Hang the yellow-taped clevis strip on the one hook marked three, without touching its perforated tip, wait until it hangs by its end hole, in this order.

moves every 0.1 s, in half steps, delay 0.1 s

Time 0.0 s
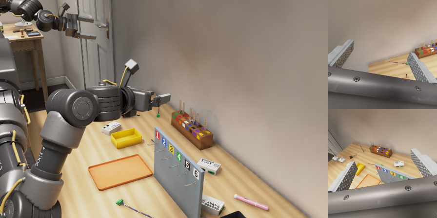C527 R492600469541528587591497458110e437628379 L421604655591523534523542412110e301577659

hold
R502508506
R506520513502502499500
R511538526
R518554537504504501492
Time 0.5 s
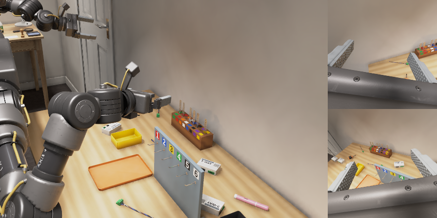C527 R493604472541527587591497458110e437631380 L421604655591523534523542412110e301577659

R526568551506506500500
R531572560504506501490
R532568564503506503500
R532558564501508504500
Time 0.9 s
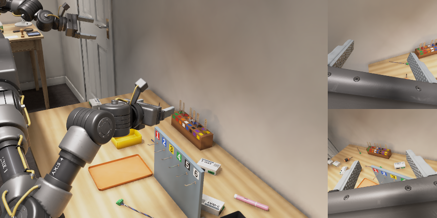C527 R499617483544526586589500454092e438635381 L421604655591523534523542412110e301577659

R530548560501508504491e533478516
R529540556499508504500e549508535
R531536556497508505500e559542552
R532534558495508505490
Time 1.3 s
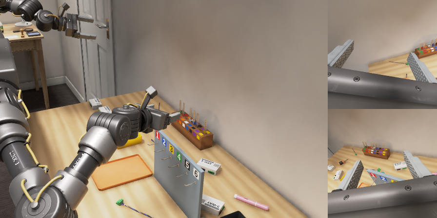C527 R506628497549528583586503449083e448634388 L421604655591523534523542412110e301577659

R537536571494510508500
R542536582490512509491
R543536590489512511500
R543534592487512512491
